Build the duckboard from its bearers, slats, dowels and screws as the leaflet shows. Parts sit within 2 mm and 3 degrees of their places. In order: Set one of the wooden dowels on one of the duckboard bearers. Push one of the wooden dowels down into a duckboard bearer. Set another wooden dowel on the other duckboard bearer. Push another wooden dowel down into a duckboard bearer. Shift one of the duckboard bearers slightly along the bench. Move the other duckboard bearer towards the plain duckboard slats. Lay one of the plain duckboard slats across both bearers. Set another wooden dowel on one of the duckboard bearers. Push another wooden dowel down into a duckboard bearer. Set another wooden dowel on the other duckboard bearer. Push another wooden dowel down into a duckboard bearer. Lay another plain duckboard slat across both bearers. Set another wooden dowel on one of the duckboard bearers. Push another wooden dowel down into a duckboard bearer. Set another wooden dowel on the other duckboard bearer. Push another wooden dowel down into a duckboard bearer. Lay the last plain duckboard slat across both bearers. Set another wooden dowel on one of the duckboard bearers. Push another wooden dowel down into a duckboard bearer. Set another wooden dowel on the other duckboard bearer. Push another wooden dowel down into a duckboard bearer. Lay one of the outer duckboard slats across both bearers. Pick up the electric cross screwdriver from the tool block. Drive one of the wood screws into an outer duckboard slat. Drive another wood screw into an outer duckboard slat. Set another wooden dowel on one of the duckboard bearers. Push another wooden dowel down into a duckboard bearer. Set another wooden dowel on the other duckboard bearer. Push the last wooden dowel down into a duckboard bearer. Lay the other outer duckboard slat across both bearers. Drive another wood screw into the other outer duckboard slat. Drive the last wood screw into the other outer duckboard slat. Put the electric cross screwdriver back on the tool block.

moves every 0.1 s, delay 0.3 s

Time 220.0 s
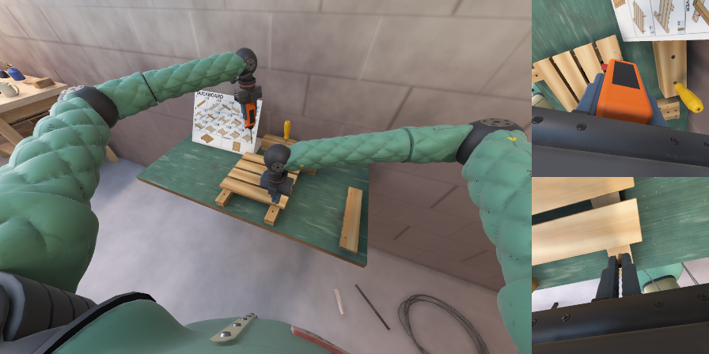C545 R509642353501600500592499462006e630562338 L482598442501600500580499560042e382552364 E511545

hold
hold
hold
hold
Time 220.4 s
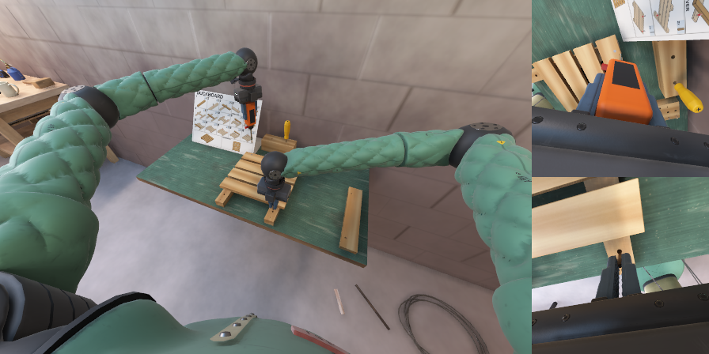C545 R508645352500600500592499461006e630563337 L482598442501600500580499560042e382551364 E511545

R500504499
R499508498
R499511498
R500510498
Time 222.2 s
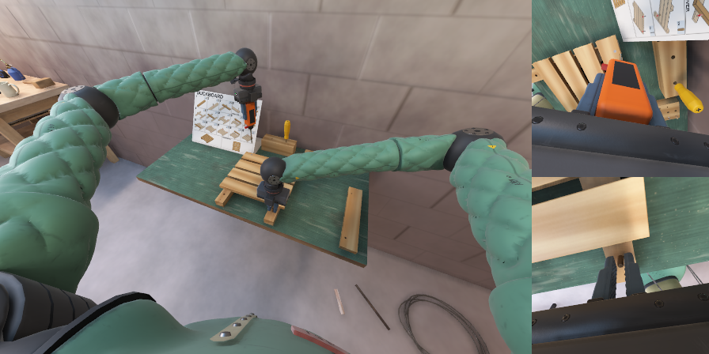C545 R508651352501600500592499461015e629567338 L482598442501600500580499560042e382551364 E511545

R501490498
R501489499
R501489499
hold
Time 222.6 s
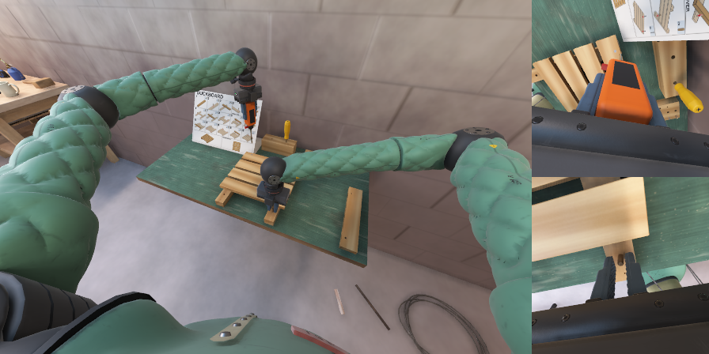C545 R508649352501600500592500461015e629566338 L482598442501600500580499560042e382551364 E511545

R500496499
R500498499500500500485
hold
hold
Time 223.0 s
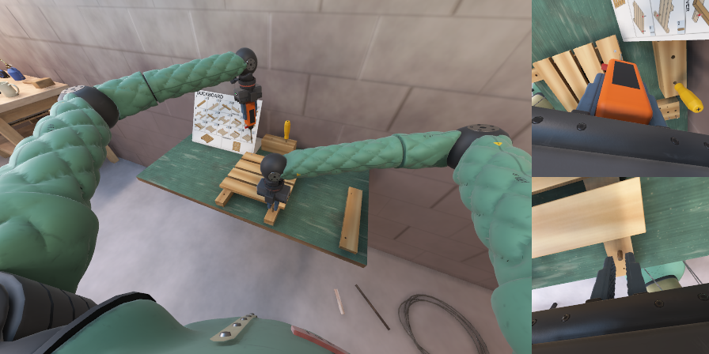C545 R508646352501600500592499461015e629564338 L482598442501600500580499560042e382551364 E511545

hold
R501500498
R501505498
R501510498
R501513499
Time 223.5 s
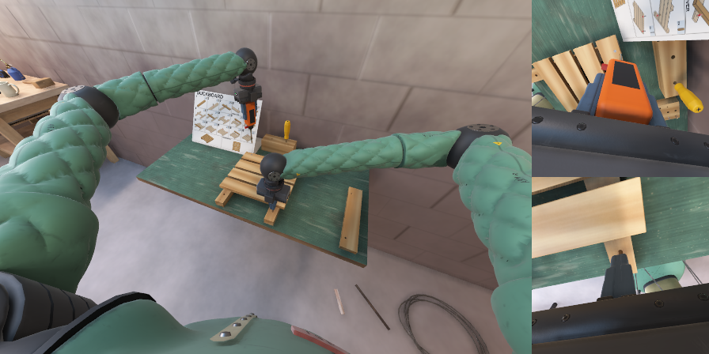C545 R508646352501600500592499461000e629564338 L482598442501600500580499560042e382551364 E511545

R502517498
R502518498
R502519498499500500500
R503520498
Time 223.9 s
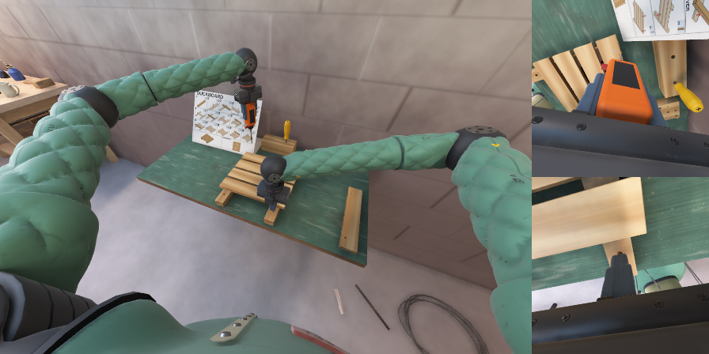C545 R508649352501600501592500461000e629566338 L482598443501600500580499560042e382552365 E511545

R503520498
R503519498
hold
hold
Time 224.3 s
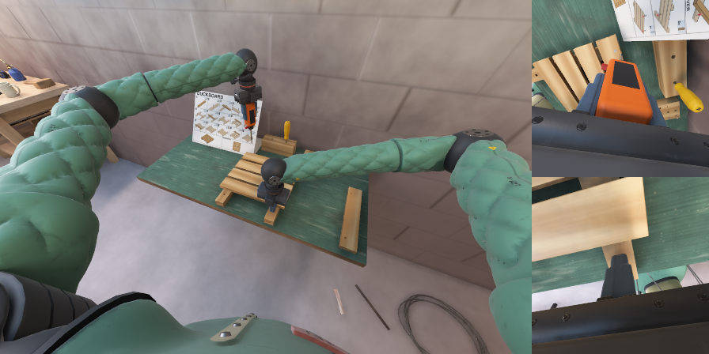C545 R508651353500600501592500461000e630568338 L483598443501600500580499560042e382552365 E511545

R502508498
R501498499
R500495499
R501491500500500500519
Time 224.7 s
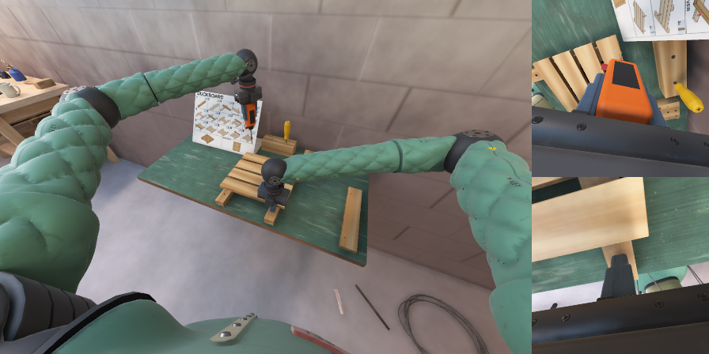C545 R508651352500600500592500461000e630567338 L483598443501600500580499560042e383552365 E511545

R504484503
R510478511e508486497
R520484525e512486494
R529492538
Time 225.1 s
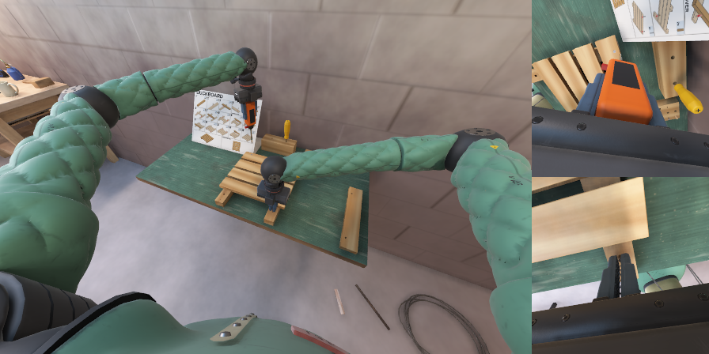C545 R508647352500600500592500461019e630565337 L482598442501600500580499560042e382551364 E511545

R534497545
R534498546
R534497545
R535496546501500500500
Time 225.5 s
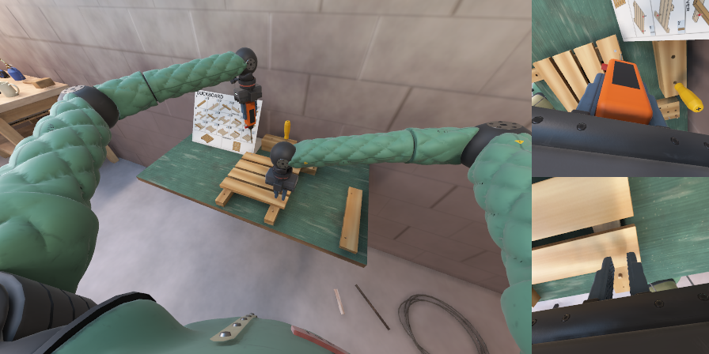C545 R520643370500600499592500461019e637560333 L483598443501600500580499560042e382551364 E511545

R534496546 L500497498
R533497545e503498498
R534497545
R534496546
